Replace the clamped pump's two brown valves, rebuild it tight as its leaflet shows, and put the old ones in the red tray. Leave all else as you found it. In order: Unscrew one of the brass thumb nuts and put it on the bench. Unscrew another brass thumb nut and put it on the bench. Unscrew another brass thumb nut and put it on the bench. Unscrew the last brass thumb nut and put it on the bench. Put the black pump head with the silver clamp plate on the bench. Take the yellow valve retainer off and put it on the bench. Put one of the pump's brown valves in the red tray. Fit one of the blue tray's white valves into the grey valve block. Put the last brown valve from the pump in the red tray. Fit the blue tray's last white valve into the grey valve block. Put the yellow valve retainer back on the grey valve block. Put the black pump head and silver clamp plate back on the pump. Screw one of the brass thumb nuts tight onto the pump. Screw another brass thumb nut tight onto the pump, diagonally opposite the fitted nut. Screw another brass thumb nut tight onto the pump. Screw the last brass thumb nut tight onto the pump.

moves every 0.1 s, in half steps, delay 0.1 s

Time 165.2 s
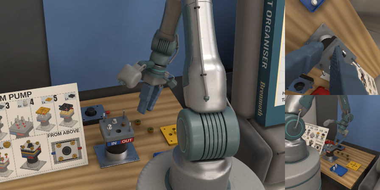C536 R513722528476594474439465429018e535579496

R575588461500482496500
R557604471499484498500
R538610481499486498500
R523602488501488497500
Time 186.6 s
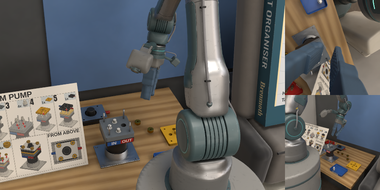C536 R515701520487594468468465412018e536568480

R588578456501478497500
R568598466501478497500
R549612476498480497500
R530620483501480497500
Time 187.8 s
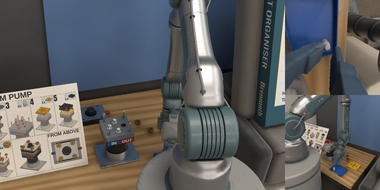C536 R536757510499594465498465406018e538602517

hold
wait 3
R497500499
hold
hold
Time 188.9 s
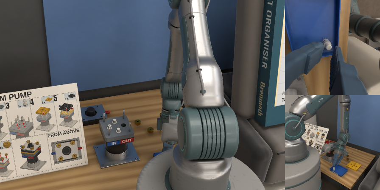C536 R535758510499594466499466406018e537603518

R498526489
R499524491
R500518493502500499496
R500510493
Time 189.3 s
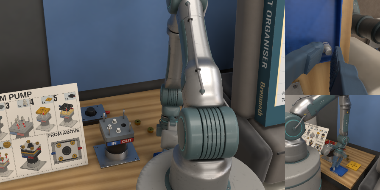C536 R535764508499594466499466406018e537608521

R500506496500500500500
R499504498
hold
R501500497
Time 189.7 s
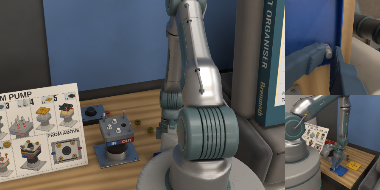C536 R535766508499594466499466406014e536610522

R501500497500500500495
hold
hold
hold
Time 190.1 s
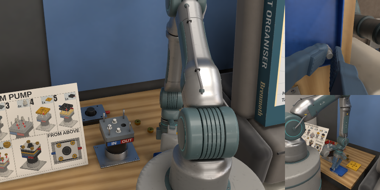C536 R535766508499594466499466406010e536610522

R499484498
R499468498
R501454497500504500500
R501440497500510500500
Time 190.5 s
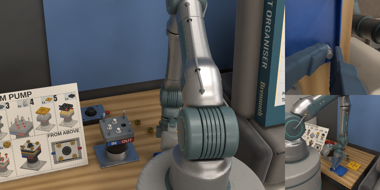C536 R535763508499594466499466406010e536607520

R499416498500516500500
R498394497500520500500
R496382498500524500500
R492378498498528501500
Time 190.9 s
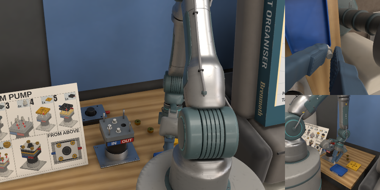C536 R535746508496594466489466407010e539592510

R477382508498538501500
R455394519497548499500
R426420533498556501500
R403448545498562501500
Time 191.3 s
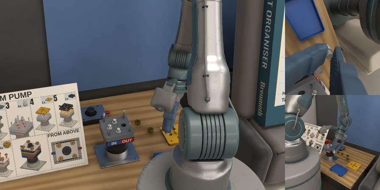C536 R530722510487594469464466413010e542574491

R390474554498566504500
R385492557498566504500
R392504555499562503500
R404510547500556504500
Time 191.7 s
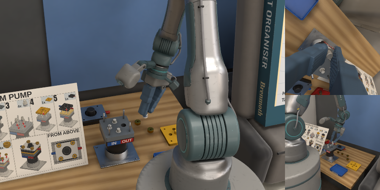C536 R508715521474594477428465440010e535572488

R432520534502544503500
R461530520502530503500
R482538509502518503500
R493540504502510503500
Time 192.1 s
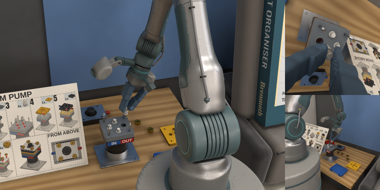C536 R493720529468594486413465466010e529576491

R498536501
R502530499
R501528497
R501524497
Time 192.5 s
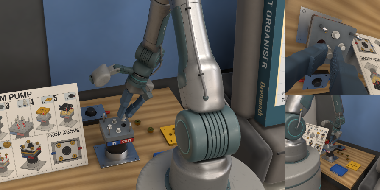C536 R492728529466593488412464469010e527581497

R501514497
hold
hold
hold
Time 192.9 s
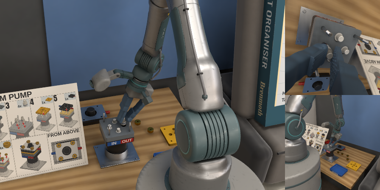C536 R492731529466593488412464469010e526583499

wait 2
R502500499
R502502499499500503500
R502504499
R502506499
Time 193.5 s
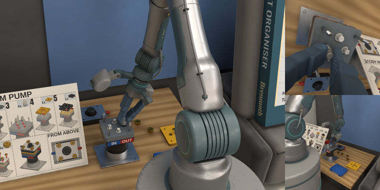C536 R492732529465593488412463469010e526584500

R499508498
R499510498
R501510497
R502508499
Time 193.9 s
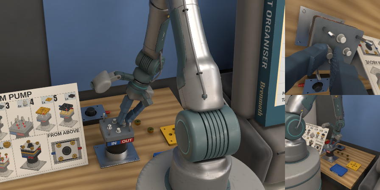C536 R492734530465593488412463469010e526585502

R502508499
R502510499
R501510497
R501506497
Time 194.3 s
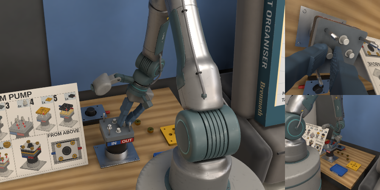C536 R493736530465593488412463469010e526587503

R501502497
hold
hold
R501498497500500500507
hold
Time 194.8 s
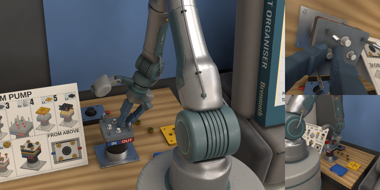C536 R493738530465593488412463469010e525588504

hold
hold
hold
R501500497
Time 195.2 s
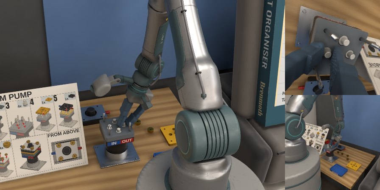C536 R492737530465593488412463469016e525588504

R501494497
R501482497500500500500
R503464498
R503444498502500496500
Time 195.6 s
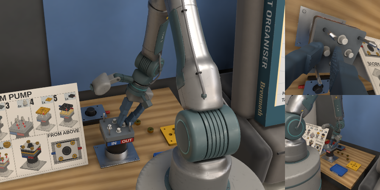C536 R492735530465593488412463469017e525587502

R511432502503500493510
R534438512504500491500
R563454524502500489500
R591476539504500488500
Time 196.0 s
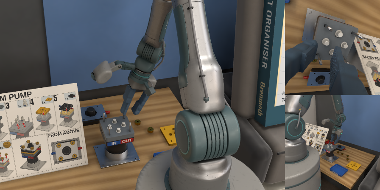C536 R497722531470595490410469469027e529578493

R611490548503500486500
R619498552503500486500
R621500551503500486500
R619502549505500485500
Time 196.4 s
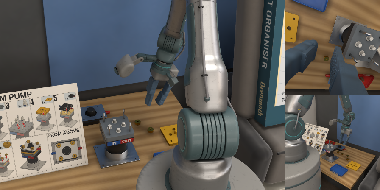C536 R520720542478597493408477468027e538576494

R613508546505500485500
R594532539505500485500
R570560528505500485500
R540590517505500485500
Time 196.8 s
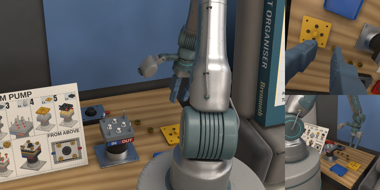C536 R542725551487599495406487467027e548580499

R516610506506500487500
R504616502506500487500
R502604499507500488500
R498576497506500491500
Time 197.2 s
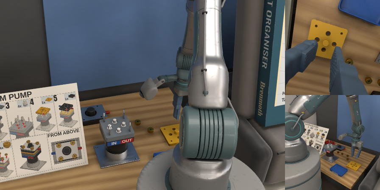C536 R546747553497600498406496467027e548594512

R500548496504500495500
R501522497
hold
R499498498
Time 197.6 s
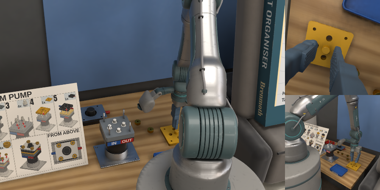C536 R546757553499600500406499467027e546602518

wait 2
R497500499
R496510505
R496524509
R495534510
